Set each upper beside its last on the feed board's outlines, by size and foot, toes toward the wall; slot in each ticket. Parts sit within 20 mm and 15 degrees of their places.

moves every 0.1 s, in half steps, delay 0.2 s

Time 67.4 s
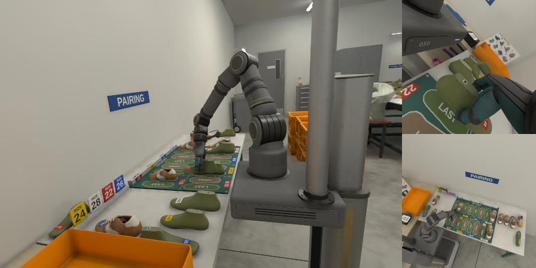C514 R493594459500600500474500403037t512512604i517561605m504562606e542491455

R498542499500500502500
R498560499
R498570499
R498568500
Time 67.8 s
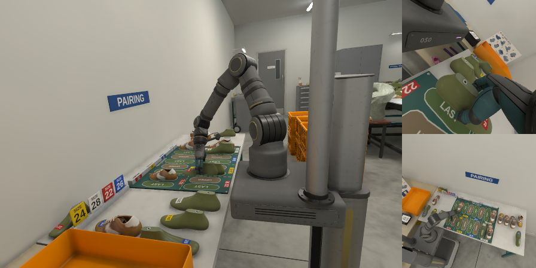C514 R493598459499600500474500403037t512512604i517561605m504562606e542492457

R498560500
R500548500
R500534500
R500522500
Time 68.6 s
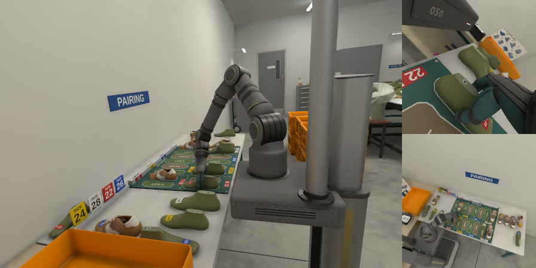C514 R493613459499600500474500403037t512512604i517561605m504562606e538502467

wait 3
Rt502520496i500488497m500492497
R498498500t500507499i500496499m500497499
Rt500499500i500501500m500501500
R498496500t500499500i500501500m500501500
R500490500t500499500i500502500m500502500
R500478500t500498500i500502500m500502500
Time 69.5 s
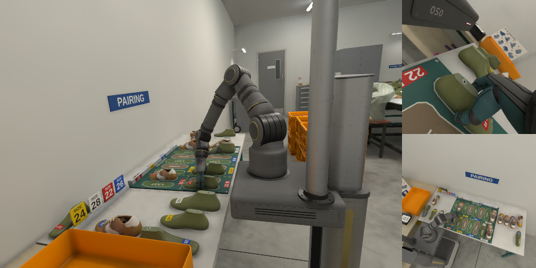C514 R493613459499600500474500403040t513510604i518562605m503563605e538502467

R500454500t500496500i500506500m500506500
R500430500t500492500i500511500m500511500
R498406492t500492500i500513500m500512500
R497394478t500495500m500509500
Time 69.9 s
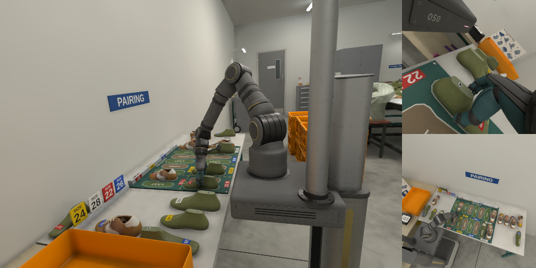C514 R493608459499600501474500403048t513507604i518567605m503567605e539500466

R492400450498498500500
R489416422
R485444395498496499500
R481470379
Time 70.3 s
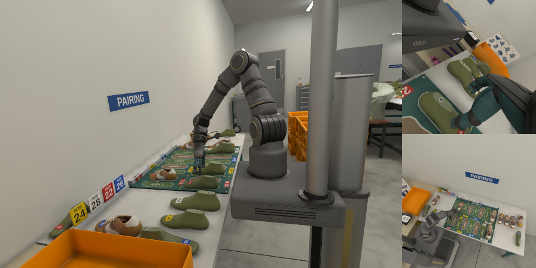C514 R492592455499600501474500403065t512500604i518578605m503578605e542491454

R479494373500494498500
R480512377
R485530395
R489542420498498500500
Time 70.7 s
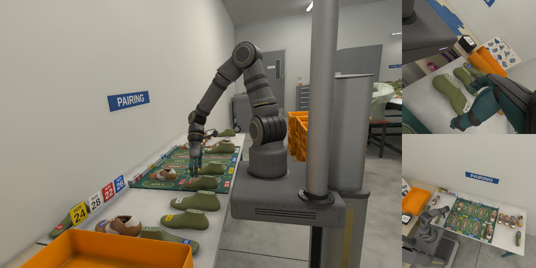C514 R489588436499600500476500403065t512500604i518578605m503578605e543485442

R492544450
R496536474
R498524490
hold
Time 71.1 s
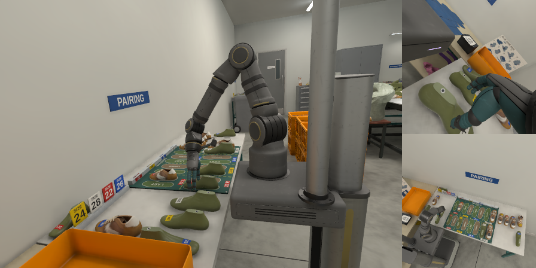C514 R487594423499600500478500403065t512500604i518578605m503578605e539486443

hold
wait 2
R498506500
R498518500500500498500
R498536500
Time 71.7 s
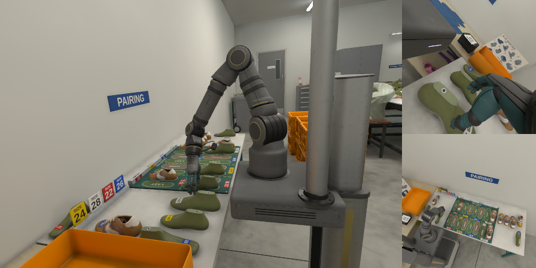C514 R487596422499600500478500403065t512500604i518578605m503578605e538487445

R498554500
R500564502
R500564500
R500556502
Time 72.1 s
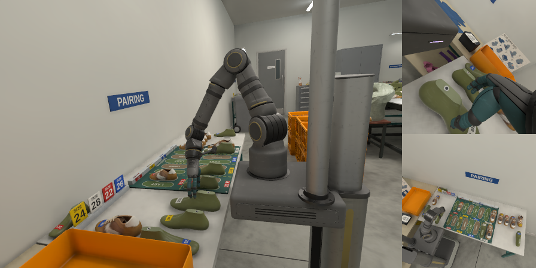C514 R487601422500600499478500403065t512500604i518578605m503578605e535490450

R500546500
R500534500
R500522500
R500512500
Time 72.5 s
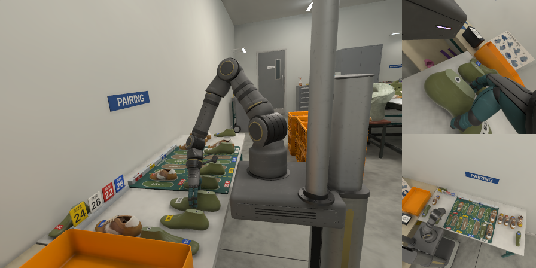C514 R487610422500600499478499403065t512500604i518578605m503578605e529497457

hold
hold
hold
Rt500503500i500497500m500497500
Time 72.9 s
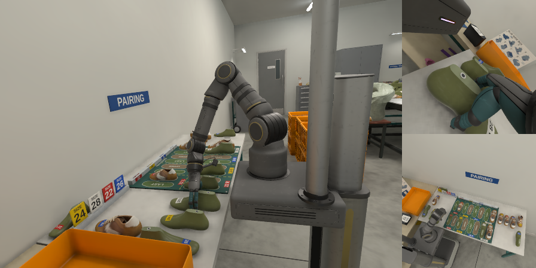C514 R487613422500600500478500403065t512500604i518578605m503578605e528499459

Rt500505500i500495500m500495500
Rt500505500i500495500m500495500
Rt500505500i500495500m500495500
Rt500502500i500495500m500495500
Rt500499500i500495500m500495500
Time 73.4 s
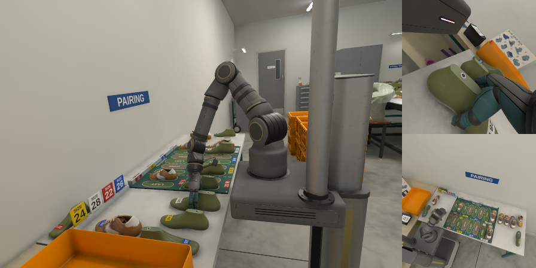C514 R487613422500600500478500403056t513504604i518573605m503573605e528499459

Rt500499500i500495500m500495500
Ri500495500m500500499
R499500502t500502500i499500500m500500499
Rt501512500i499495500m500497500
Rt501522498i499489498m500493499
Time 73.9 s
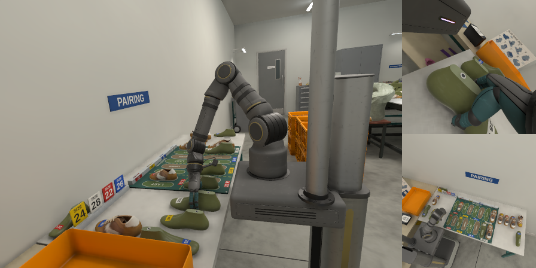C514 R487613422500600500478500403052t513503604i518567605m503569605e528499459

Rt501527496i500484497m500491498
R500498500
R500490500t501527496i500483497m500490498
R500476500
R500448500
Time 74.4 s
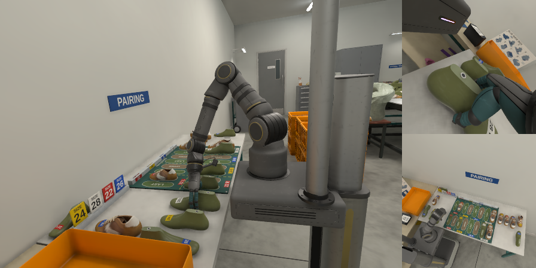C514 R487613422500600500478500403048t513507604i518567605m503568605e528499459

R496424501
R482402500
R463396501
R431406503500502500500
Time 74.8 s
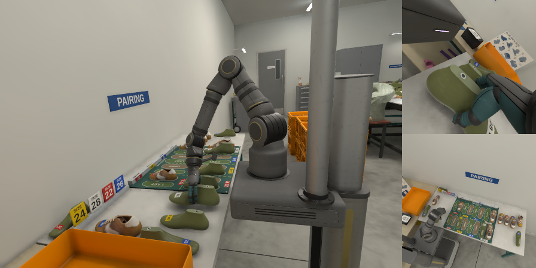C514 R486605422500600500477500403048t512507605i518566605m503567605e531494455

R400426504
R377452503500504500500
R365474504
R361490503500504500500
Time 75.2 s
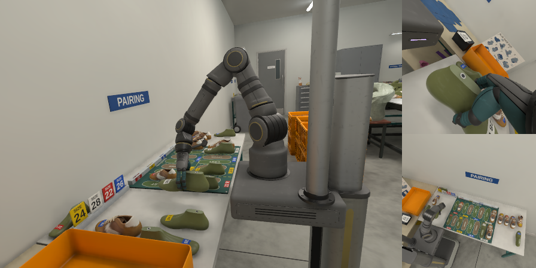C514 R475591423500600500477500403048t512507605i518566605m503567605e535489446

R363500505
R377510503
R396516503502504501500
R426520502
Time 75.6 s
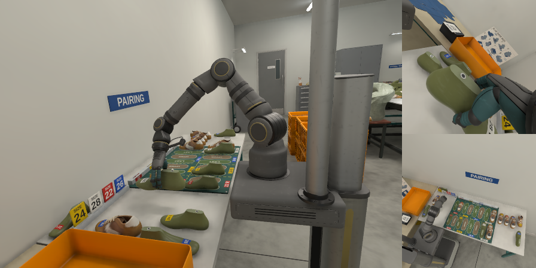C514 R453589423501600500475500403048t512507605i518566605m503567605e523496450

R455518501
R478512501
hold
hold
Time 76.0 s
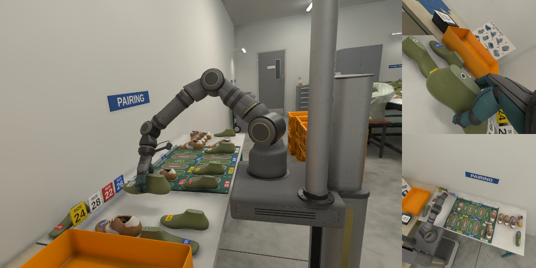C514 R442592423501600500474501403048t512507605i518566605m503567605e513505451

hold
R500498502
hold
B500498500
B501494500
B501487500
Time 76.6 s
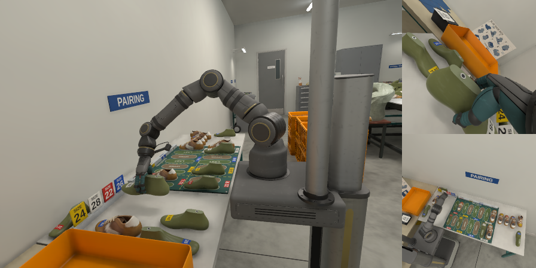C514 R441593423500600501474501403048t512507605i518566605m503567605e512506451

B502479500
Rt503527496 B502471500
B503465500
B503459500
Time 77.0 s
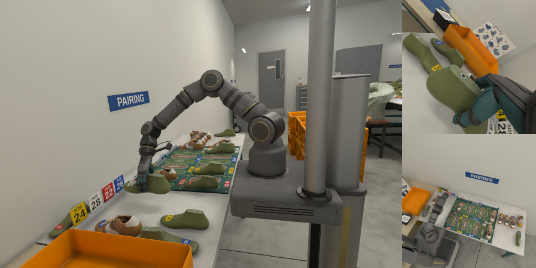C514 R442593428500600501474501403048t512507605i518566605m503567605e513506456

B504453500
B504447501
B505442501
B505437500
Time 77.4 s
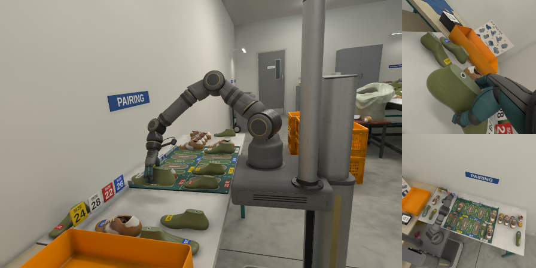C514 R445593444500600501474501403048t513507605i518566605m503567605e516506472

B506434500
B506430500
B506428501
B506426501
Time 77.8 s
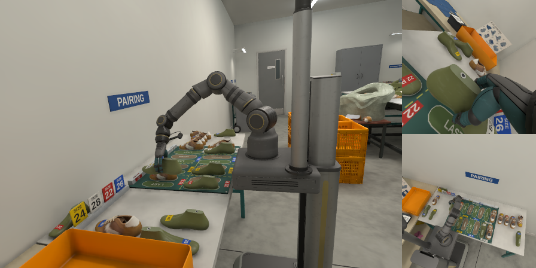C514 R449593470500600501474501403048t513507605i518566605m503567605e520506498

B506425500
B506424500
B506425500
B506426501
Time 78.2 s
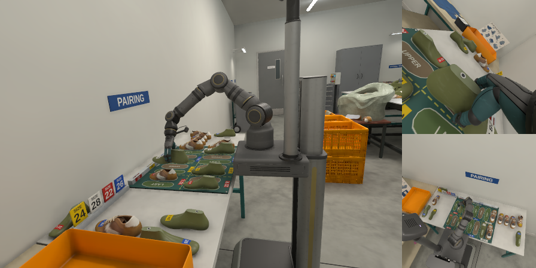C514 R455593500500600501474501403048t513507605i518566605m503567605e525506528

Rt501527496 B506428500
B506430500
B506433500
B505437501
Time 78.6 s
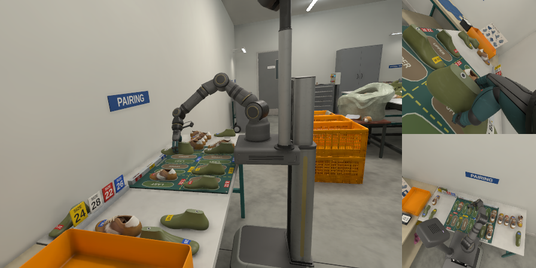C514 R460593530500600501474500403048t513507605i518566605m503567605e531506558

B505442501
B504447500
B504452500
B504458500
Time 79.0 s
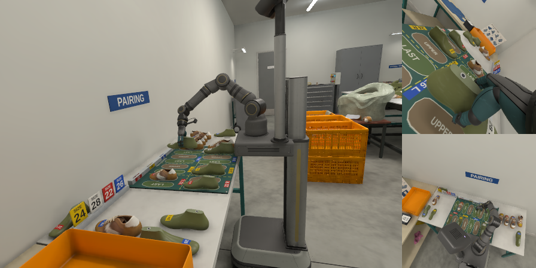C514 R465593557500600500474500403048t513507605i518566605m503567605e535506585

B503464500
B502471500
B502478500
B502486500
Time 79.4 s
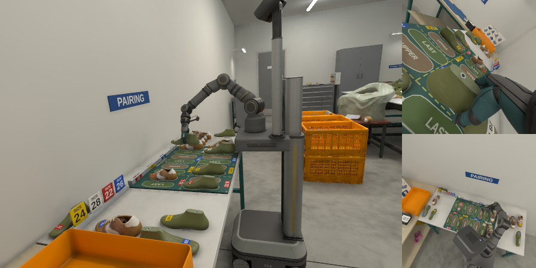C514 R468593575500600500474500403048t513507605i518566605m503567605e539506603

B501493500
hold
Rt500527496
hold
